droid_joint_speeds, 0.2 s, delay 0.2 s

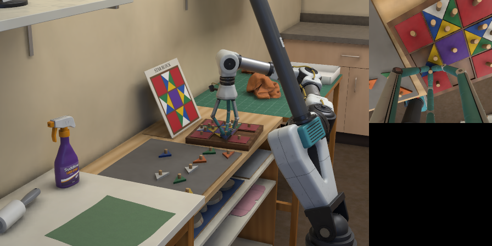R joints 131 66 -86 106 -79 105 -7, 560 -289 810, 0 0 -100, -66 -75 0, 7, tips 0 -10 198, 8 5 198, -9 5 198. Torso joints 73. Base. Camera -509 1644 1590, 52 -79 -32, -84 -55 0

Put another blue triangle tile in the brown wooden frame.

[-0.03, 0.04, 0.00, 0.04, -0.02, -0.02, -0.01, 1.00, 0.000, 0.000, 0.000, 0.000, 0.000, 0.000, 0.000, 0.000, 0.000, 0.000, 0.000, 0.000, 0.00]
